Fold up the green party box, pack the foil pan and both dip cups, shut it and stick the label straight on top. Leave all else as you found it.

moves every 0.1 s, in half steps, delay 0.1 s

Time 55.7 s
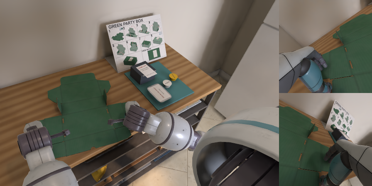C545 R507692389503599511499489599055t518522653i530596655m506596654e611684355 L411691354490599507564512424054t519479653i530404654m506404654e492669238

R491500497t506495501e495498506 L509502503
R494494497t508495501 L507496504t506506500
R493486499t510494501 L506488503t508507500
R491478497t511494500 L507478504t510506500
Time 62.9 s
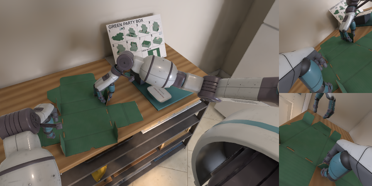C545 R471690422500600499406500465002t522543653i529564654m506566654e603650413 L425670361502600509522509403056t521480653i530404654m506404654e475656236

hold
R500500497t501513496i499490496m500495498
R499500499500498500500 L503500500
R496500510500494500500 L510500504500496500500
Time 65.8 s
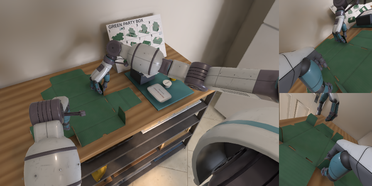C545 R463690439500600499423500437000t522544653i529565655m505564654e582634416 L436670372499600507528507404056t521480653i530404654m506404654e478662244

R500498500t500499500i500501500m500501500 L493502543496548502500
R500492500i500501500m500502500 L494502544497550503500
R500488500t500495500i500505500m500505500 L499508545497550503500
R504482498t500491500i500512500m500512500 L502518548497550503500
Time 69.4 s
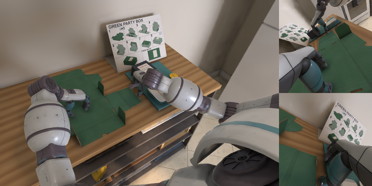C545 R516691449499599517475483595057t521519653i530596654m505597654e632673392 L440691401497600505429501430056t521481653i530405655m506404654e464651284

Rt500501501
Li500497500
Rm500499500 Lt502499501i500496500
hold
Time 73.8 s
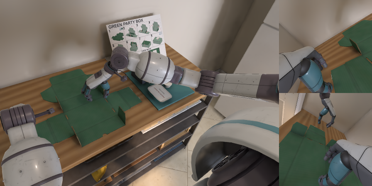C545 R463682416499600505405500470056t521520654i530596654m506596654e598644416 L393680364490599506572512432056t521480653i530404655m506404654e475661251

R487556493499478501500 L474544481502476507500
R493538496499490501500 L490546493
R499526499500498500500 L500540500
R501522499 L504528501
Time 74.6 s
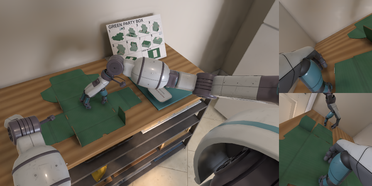C545 R460692415498600505409500458056t521520653i529596654m506596654e594645413 L389691361485599506581516443054t521479653i530404655m506404654e482666252

Ri501501501
L503508508t500502500
Rt501501500 L512506517t500503500
L515504519t502504501
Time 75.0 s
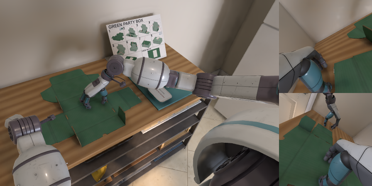C545 R460692415497600504409499458056t521519653i529595655m506596654e594645413 L390691361486599506581515443054t519478653i530404655m506404654e482667252

Rt502502500 L512504514
Ri502503500 L507502510t504504501
L504500507
L503494508
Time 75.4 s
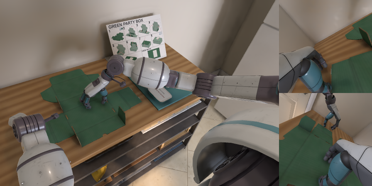C545 R460692415497600504409499458056t521519653i530595654m506596654e594645413 L392691363485599505581515443054t518479653i530404655m506404654e483667253

L504488507t506504501
Ri501503501 L506476508t506504501
Rt501503500 L507468510t507504500
L510458512t508505500
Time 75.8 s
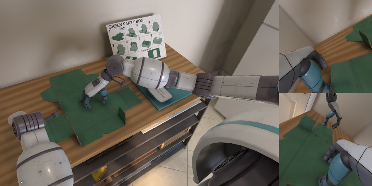C545 R460692415497600505409500458057t521519653i530595654m506596654e594645413 L392687363485599506581516443055t518479653i530404655m506404654e483667253

Ri501504501 L515450514t509504500
L522442518503500497500
Rt501503500 L529436524501502496500t509504501
L523452522501502496500t509504501
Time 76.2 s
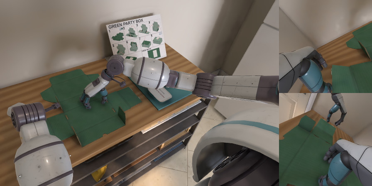C545 R460692415497600504409499458056t521519653i530595655m506596654e594645413 L396675366485599507580516443056t521480653i530404655m506404654e480666255

Rt501503500i500504501 L510478512
Lt505502500
Lt503501500
Lt502501500
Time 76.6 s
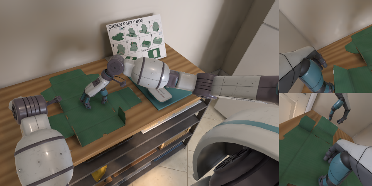C545 R460692415497600504409499458056t521520653i530596655m506596654e594645413 L398670368486599507580515442058t525482654i530404655m506404654e479665257

L513486515503502497500t501500500
L535460530504506496500t500499500
L552450541505510491500t500499500
L560460547507512490500t499499500
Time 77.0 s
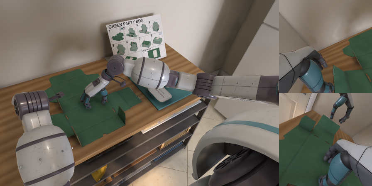C545 R460692415497600504410499457056t521520653i530595655m506596654e594645413 L403664372489599510578515440057t524482653i530404655m506404654e478664259

Ri500505500 L554488545508514488500
L545520537509514487500
L532546527507510490500
L520562519t501500500
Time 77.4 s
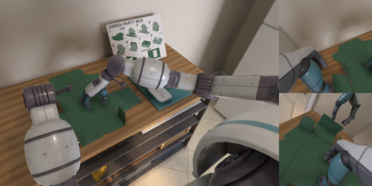C545 R460692415497600504410499457056t521520653i530596655m506596654e594645413 L415663380498599516573512433056t522480653i530404655m506404654e479666264

R503504500i501504500 L509520511503504500500t501500500
R504474501 L500448503500508503500t500500499
R519452509500516500500 L503424506496522504500t499500500
R542446523499540501500t500499500i500498500 L523460516492542503500
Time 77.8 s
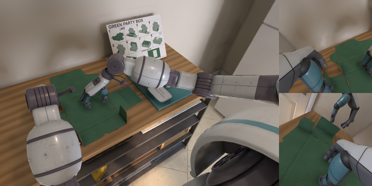C545 R461688415497600505409500459056t522522653i530600655m506596654e594645414 L417661382498599517569513429056t522480653i530404655m506404654e480667263

R563466526497558500500t499498500i499497500 L538502521487554505500
R566466529496562502500i499497500 L541512527487558505500
R562470533497562503500 L538512530489558503500
R562486536499562501500i500499500 L535520527487558502500
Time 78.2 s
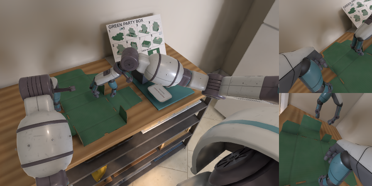C545 R473678421498600503400498499056t521520653i530597655m506596654e608648417 L425659387499600508535508407056t521480653i530404655m506404654e471659264

R562498536500562500500 L532528524492560503500
R564504537501564501500 L528534523496562504500
R564506537501564501500 L525540523496562504500
R565508539503562500500 L525542523497560503500e491490536
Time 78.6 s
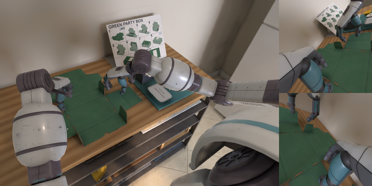C545 R487677429498600504411496545056t521520653i530597655m506596654e620655413 L431665393497600503490503401056t521480653i530404655m506404654e465653268

R565510542503562500500e526524478 L523544522497558503500e497494538
R567514543504562501500e525524477 L523550522497554503500
R571518547509562503500e526526472 L519554518499546501500
R575526551513562504500e526528469 L518562516500536500500
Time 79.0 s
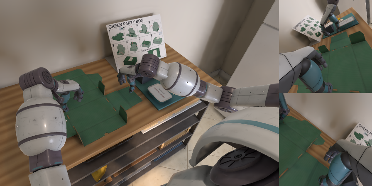C545 R501678439498600507441493580056t521520653i530597655m506596654e627661408 L436674398495600503450500413056t521480653i530404655m506404654e463651276

R568534544511554502500e523526472 L516568515500532500500
R551542534510540501500e518520475 L515568514499530499500
R529542522506524500500 L509552511500522500500
R512544508 L503536506500510500500
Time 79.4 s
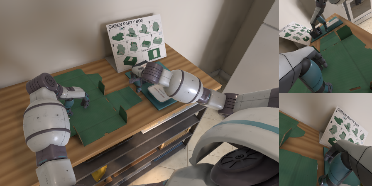C545 R514685448498599515473485595056t521520653i530596655m506596654e632666402 L440688401496600504431500428056t521480653i530404655m506404654e464652283

R503540500501502499500 L501530499
R500530497 L501522499
R500518497 L501520499
L501522499
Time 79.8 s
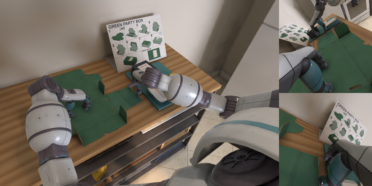C545 R515691448499599516475485596055t521521653i530596655m506596654e633668399 L440691401496600504429501430056t521480653i530404655m506404654e465652284

hold
Rt500497501
Rt500496501 Lt502499500
R496506507501494499500t500495501
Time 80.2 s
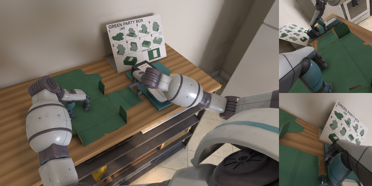C545 R515691448499599515475485596053t522523653i530596655m506596654e633668399 L440691401496600504429501429056t520481653i529404654m506404654e466652284

R493496513501488499500t500494501
R493496516503486500500 Li502499500
R499500513503486500500t499496500 Lt503499500
R499504507t499500500
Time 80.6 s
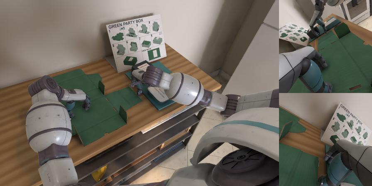C545 R514691450498599515467485593058t522518654i530596655m506596654e635667401 L440692401497600504429500429056t521481653i530404654m506404654e465652284

R497508503t500502499 Lt502498501
R497510503 Li501499501
R499510501t501503500
Rt501503500 Lt503498500
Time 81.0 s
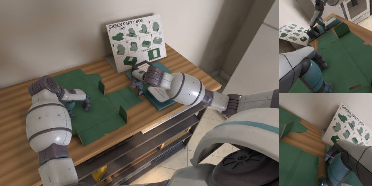C545 R514691450498599515465485592059t520518653i530596655m506596654e636667401 L440691401496600504429500429056t521480653i530404654m506404654e465652284

Rt501503500
hold
R496508502503504500500t502503500
R491506497503512500500e483506495
R488506495503514500500e477506492 Li501500501
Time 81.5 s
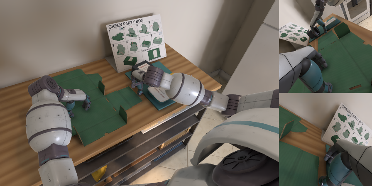C545 R514691450498599515467485593057t520519653i530596655m506596654e636667401 L440691401496600504429500429056t521480653i530404655m506404654e465652284

R487506493501510501500t503502501
R490504496
R493500496500502500500t506500501
R491496497t507499501 Li501499500
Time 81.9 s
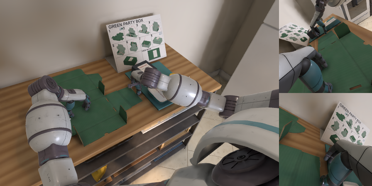C545 R513691449499599515472485595054t517523653i530596655m506596654e633668400 L440691401497600505429501430056t521481653i530405655m506404654e465652284

R491488497t508498500
R490478496t509498500
R490470496t510497500
R486460492 Li500498500
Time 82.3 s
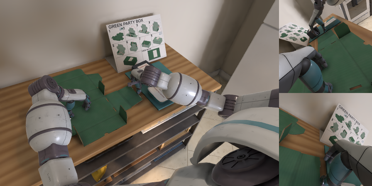C545 R513688449499599516472485595054t517522653i530596655m506596654e632667401 L440691402496600504429501430056t521481653i530405655m506404654e465652284

R481448488t511497501e472488512 Lt503497500
R473440483499500501500e465486514
R467436480497498503500t510497501e458486510 Lt503496500
R473452483t509497500e465490505
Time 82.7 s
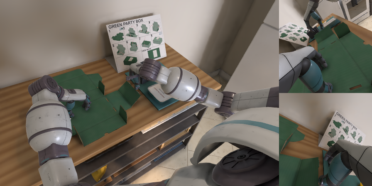C545 R509676446498599515471485595056t522520653i530596655m506596654e627665403 L440691401496600504429500430056t521481653i530404654m506404654e465652284

R484478491t506498500
Li500499501
Rt502499500
Rt500499500
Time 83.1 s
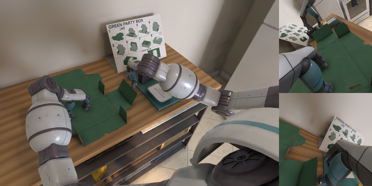C545 R507671444498599515471485595057t527519653i530596655m506596654e623664404 L440691401496600504429500430056t521480653i530404654m506404654e465652284

R481486491499498501500t499499500
R460460476496494504500t499499500
R444450464495492509500t499499500
R436460457493488510500
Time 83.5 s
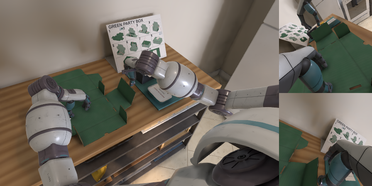C545 R502665441495599513469486594057t524519653i530596655m506596654e619663404 L440691401497600504429501430055t521480653i530404655m506404654e465652284

R441488461492486512500t500499500e469502490 Lt502497500
R448518468493486513500t500498500e490510485
R461546477493490510500e504518479 Lt502498500i501499500
R474560487t500499501e508520477
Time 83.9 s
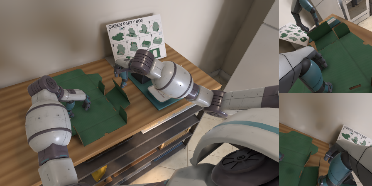C545 R489664432486599507460488591057t522519653i530596655m506596654e612663402 L440691401497600504429501430055t521480653i530404655m506404654e465652284

R487520493501496501500e503506494
R496448502503492500500e491482519
R490426499503478497500e486468536 L500504497
R474464487501460490500t500501499e490466537 L500476497
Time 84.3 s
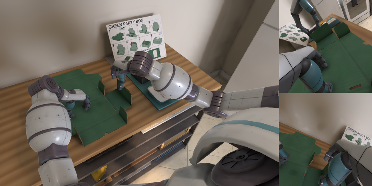C545 R487661431484599507455487588058t522518654i530596655m506596654e611664401 L440691401496600504429500430055t522479653i530403655m506404654e465652284

R465502476500446486500 L502454489501484499500t500501500
R459504473500442486500 L506444476506462497500t498502500i499501500
R462514470500440486500 L517462461507448493500
R462520470500440489500 L518464457510440493500
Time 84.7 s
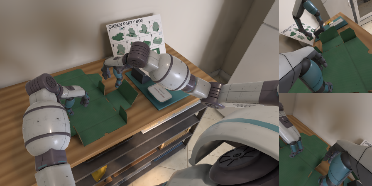C545 R480660426493600503424493564056t522520653i530596655m506596654e608656409 L441682398497600505443503418055t522479653i530403655m506404654e465653278

R464524477500440492500 L518464460511438494500
R468536481501440493500 L526472461512440492500e551540419
R470544485501440496500 L531478461515440495500e568550424
R471544484503438497500 L538482459517440499500e585556429
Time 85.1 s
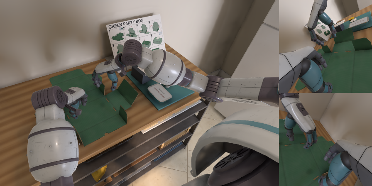C545 R472666421499600503403498524057t522520653i530596655m506596654e606650414 L446674390498599513486513402055t521480653i530404655m506404654e473660260

R473544485503442497500 L542484457518442501500e601560441
R473548485501446499500 L542484457521442501500e617564456
R477560487500452500500 L544486459520442502500e635568475
R480566489500462500500 L542486460519440504500
